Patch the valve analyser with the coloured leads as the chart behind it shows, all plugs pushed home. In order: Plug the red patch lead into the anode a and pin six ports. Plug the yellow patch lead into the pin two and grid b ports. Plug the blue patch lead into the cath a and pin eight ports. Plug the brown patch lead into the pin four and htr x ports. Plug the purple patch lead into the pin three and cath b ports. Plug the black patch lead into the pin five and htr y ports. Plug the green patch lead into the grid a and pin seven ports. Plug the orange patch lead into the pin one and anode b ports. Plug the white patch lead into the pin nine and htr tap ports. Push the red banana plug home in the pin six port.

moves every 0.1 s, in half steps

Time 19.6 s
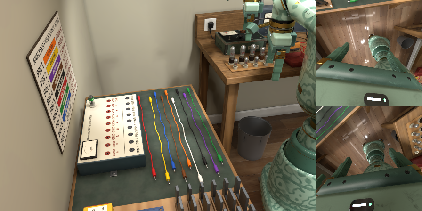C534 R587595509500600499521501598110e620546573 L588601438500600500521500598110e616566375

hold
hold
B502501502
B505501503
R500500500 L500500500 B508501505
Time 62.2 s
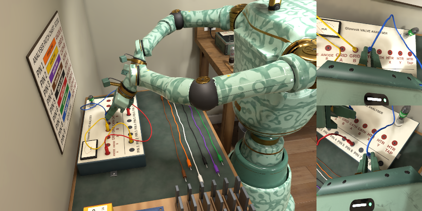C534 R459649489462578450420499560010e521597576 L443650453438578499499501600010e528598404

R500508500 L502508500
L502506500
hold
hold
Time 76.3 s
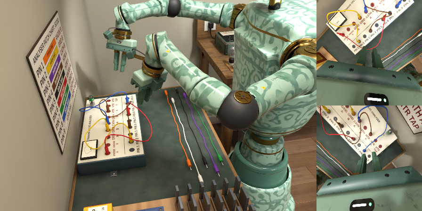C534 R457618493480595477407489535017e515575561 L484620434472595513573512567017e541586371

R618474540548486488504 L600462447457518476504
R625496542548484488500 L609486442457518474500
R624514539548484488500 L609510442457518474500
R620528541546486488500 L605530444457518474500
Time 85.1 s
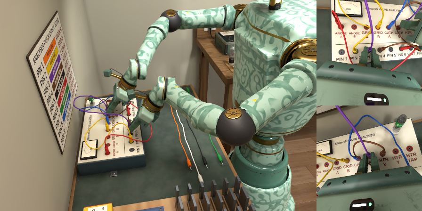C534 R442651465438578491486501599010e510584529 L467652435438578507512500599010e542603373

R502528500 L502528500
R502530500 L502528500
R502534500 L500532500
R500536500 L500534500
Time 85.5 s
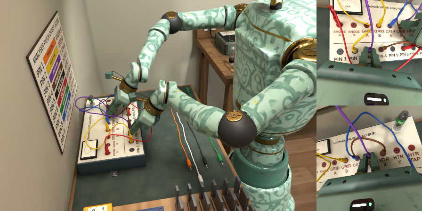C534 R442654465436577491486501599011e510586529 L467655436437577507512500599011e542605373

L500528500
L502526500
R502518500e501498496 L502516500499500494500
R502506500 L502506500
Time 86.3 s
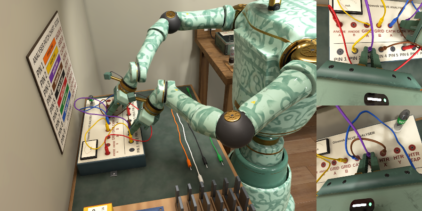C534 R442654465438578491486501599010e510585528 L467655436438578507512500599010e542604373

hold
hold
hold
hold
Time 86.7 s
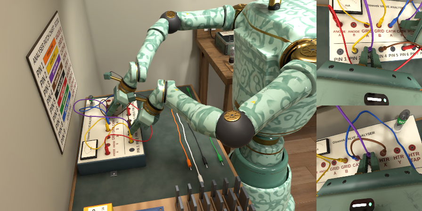C534 R442654465439578491486501599010e510585528 L467655436439579507512500599010e542604373

hold
L502496500
R502496500500500500510 L502496500500500500510
R502496500500500500507 L502496500500500500507
hold
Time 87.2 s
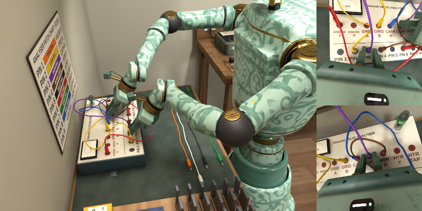C534 R442653465439578491486501599020e510585528 L467654436439579507512500599020e542604373

hold
R504498501 L502498500
R514484502 L514484498
R528464504502498498500 L529464496498502500500
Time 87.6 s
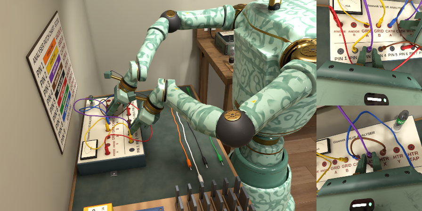C534 R443652465439578491486501599017e510583529 L468653435439579507512500599017e542603373

R547432509509492493500 L543436494493506493500
R561406512518486486500 L553416493486512486500
R558390516527478478500 L551406493477520477500
R554386522534470472500 L547404492470526470500
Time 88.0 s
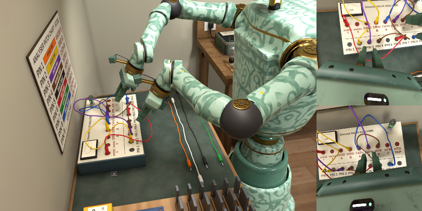C534 R454634467446584495476490597017e512570534 L478637434447585504521508597017e543592369

R558394536539466469500 L542404490466528465500
R567410556539466469500 L544408486464528465500
R579436573539466469500e524442534 L560420478464530465500
R585466586539466469504e523452539 L577440470466528465504
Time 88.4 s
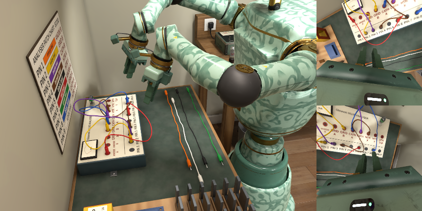C534 R468616478464593508449473582017e516556540 L488618431468594491544523587017e541572374

R588490591541466467500 L588474466466528465500
R590506593541466467500 L592500460464528465500
R586522591539468469500 L590526462464528465500
R584534590541468469500 L586544465466528465500
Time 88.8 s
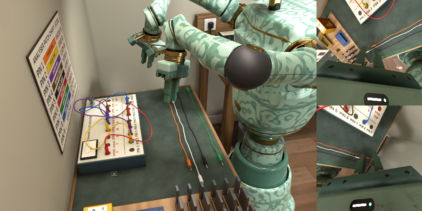C534 R485617497479594527425467558021e520551549 L507617423488595473566528569021e544563374

R583548586541466467500 L577560468466528465500
R580560580541466467500 L569572471466528465500
R575572571539468469500 L562580476466528465500
R572582566541466469500 L557584480466528465500
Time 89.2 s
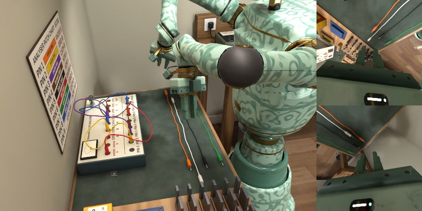C534 R502629514489586550408472528021e520553552 L522632417503587452585523547021e541565378

R564590559541466469500e470556470 L549586483466528467500e461548551
R558596550539468469500e465570461 L542588486466528467500e458566559
R551602541539468469500 L536592489468528467500
R542602534536468471500 L529590492470528470500
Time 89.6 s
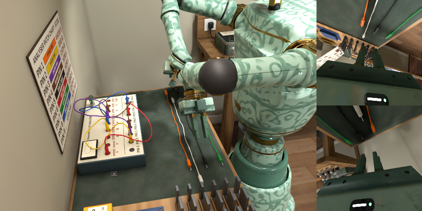C534 R514650525491570571401490498021e513567543 L531651414511571430597509524021e532578390

R526576520525478481500 L517568496479520479500
R513548510512488489500 L510542499489510488500
R506524503505494497500e497528495 L504522501497504495500
R504512501 L502512500
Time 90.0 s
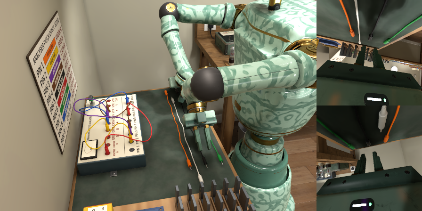C534 R517662528489561578401500486021e510578536 L533662413511561422599500514021e529587398

hold
R500502500 L502502500
hold
L500500500
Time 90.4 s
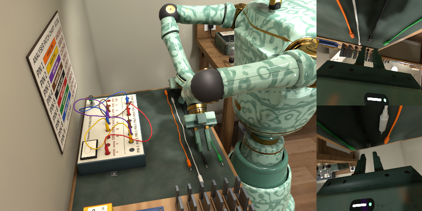C534 R517663528489561578401500486021e510579536 L533662413511562422599500514021e529588398

hold
hold
hold
R497516504500502500500 L499516494
R495532509500504500500 L497532490e504536488
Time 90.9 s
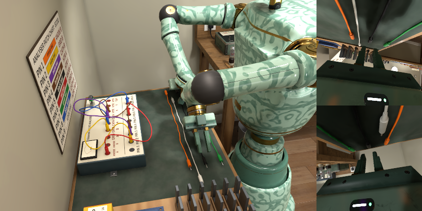C534 R517665528490562578401500487021e510580536 L533665413511562422599500514021e529589398

R495538509 L497536490
R497532508 L499530492
R501522504 L501524496
R504516501 L502518498
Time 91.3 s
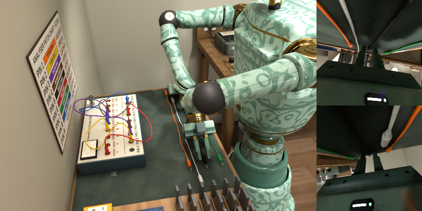C534 R516671530490561578401500488021e510587537 L532671411511561422599500514021e530596396

R500508498 L502508500
R500504500 L502504500
hold
hold
R500502500498500500479 L502504500500500500479
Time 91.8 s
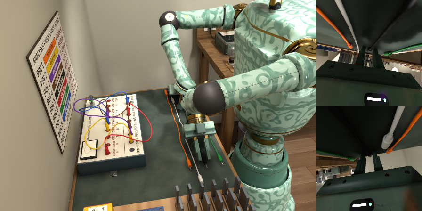C534 R516672530490561579401500488021e510587537 L532671411511561422599500514021e530596396

hold
hold
hold
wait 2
R501484494496502499500 L497484504503498505500
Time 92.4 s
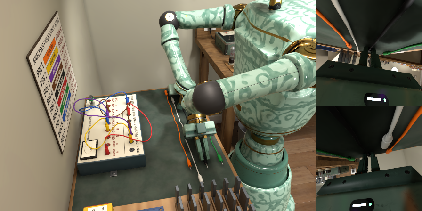C534 R516672530490562578401500488011e510587537 L533671411511561422599500514010e530596397

R500460488490502499500 L494462511509494509500
R495430479480506501500e506438543 L491434521516484518500e503442476
R488410472467510504500e513426568 L486414528524474528500e511426465
R470404468461512507500e523428582 L477406533528470532500e516420460
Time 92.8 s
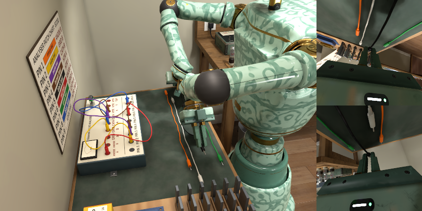C534 R514656525492575566400496493011e511576546 L530657416510573433595513528010e531585392

R456408470459512506500 L467408536530470532500e521426463
R444414470459510504500 L457414534530470532500e523438467
R433418471459510506500 L449418533528470532500e522448471
R427424472459512506500 L443422533530470532500e522460473
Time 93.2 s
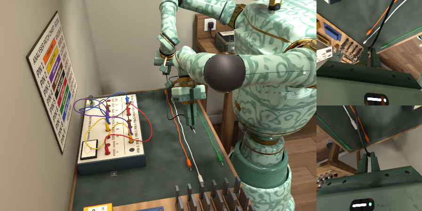C534 R501638518493591540400491503011e517567562 L520638424503587451581526552010e536571385

R421428473459512506500 L439424534530470534500e519468480
R415432470459510506500 L435430535530470534500
R414438468459510506500 L432436539530472534500
R408446465456512508500 L428442542530472534500
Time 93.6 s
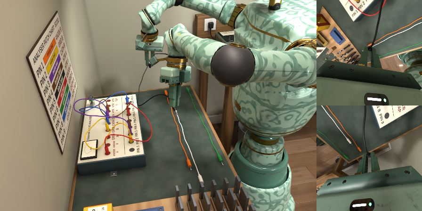C534 R483623512492599512401490514011e520567570 L506624431488595471560531574010e539565381

R402454462456512508500 L423450544530470532500
R399464460456512508500 L418460549530470534500
R395474453456512508500 L416472553530470534500
R394488449454510508500 L413486557530472534500
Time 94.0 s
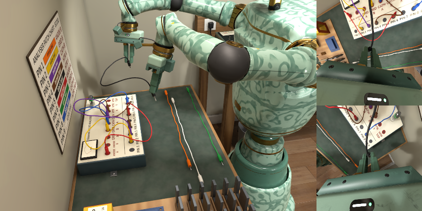C534 R462616503487597481403493525011e518572567 L488616442470594486535524591010e537565385

R394500449456510508500 L413496559529472536500
R396514447456512508500 L415512559531472537500
R404530448456512508500 L421530558531470537500e476558531
R435564461458512508500 L444564541530470534500
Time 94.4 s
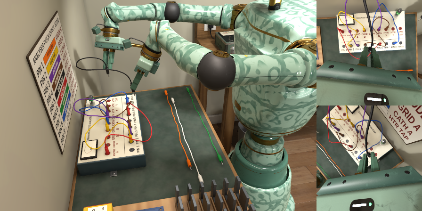C534 R441619492481586452406498534011e513582557 L471620453448586496509510599010e532573391

R467594477467510508500 L470592524526474532500
R489610492479506505500e507572519 L492610513517486521500
R501610494 L501614506
R505584497 L504588501502500502500
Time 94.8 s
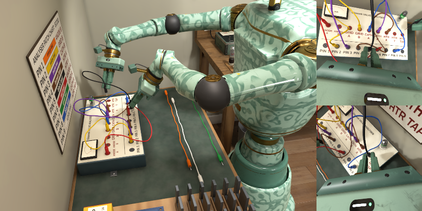C534 R438641491477579443407500537011e513597559 L468642455439579499499500600010e531589391

R504552499 L504556501
R504526501 L504528501
R502514498 L504514501
R502506498 L502506500
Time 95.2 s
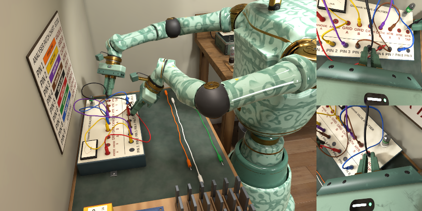C534 R438646490477579443407500537011e514601558 L468647455438579499499500600010e531595391

R502502498
R502500500
hold
hold
